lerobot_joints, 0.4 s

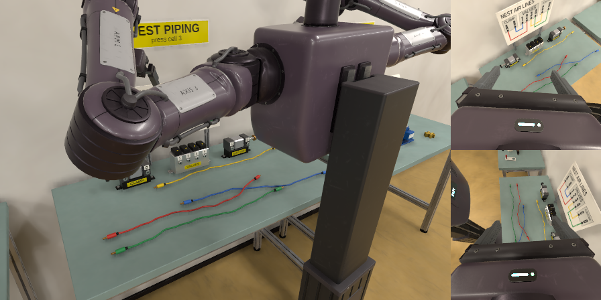R joints 71 110 -35 136 -52 57 -106, 329 -212 532, 22 72 -66, 98 -17 14, 110. L joints 92 117 -56 138 -62 33 -93, 373 314 497, 58 -45 -68, -67 -73 -9, 110. Torso joints 900. Base. Camera -392 600 702, 71 -54 -46, -61 -80 1
{"right_j1.pos": 71.4, "right_j2.pos": 110.4, "right_j3.pos": -35.4, "right_j4.pos": 136.3, "right_j5.pos": -52.2, "right_j6.pos": 56.6, "right_j7.pos": -106.2, "right_grip.pos": 100, "left_j1.pos": 92.1, "left_j2.pos": 117.1, "left_j3.pos": -56.3, "left_j4.pos": 137.8, "left_j5.pos": -62.4, "left_j6.pos": 33.1, "left_j7.pos": -92.9, "left_grip.pos": 100, "t1.pos": 899.9, "forward.pos": 0.0, "left.pos": 0.0, "turn_left.pos": 0.0}

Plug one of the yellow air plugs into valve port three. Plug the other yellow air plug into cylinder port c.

{"right_j1.pos": 72.4, "right_j2.pos": 112.1, "right_j3.pos": -36.6, "right_j4.pos": 136.5, "right_j5.pos": -51.5, "right_j6.pos": 57.7, "right_j7.pos": -106.7, "right_grip.pos": 100, "left_j1.pos": 92.7, "left_j2.pos": 117.5, "left_j3.pos": -55.7, "left_j4.pos": 138.9, "left_j5.pos": -62.6, "left_j6.pos": 33.4, "left_j7.pos": -91.9, "left_grip.pos": 100, "t1.pos": 899.9, "forward.pos": 34.6, "left.pos": 49.0, "turn_left.pos": -4.7}
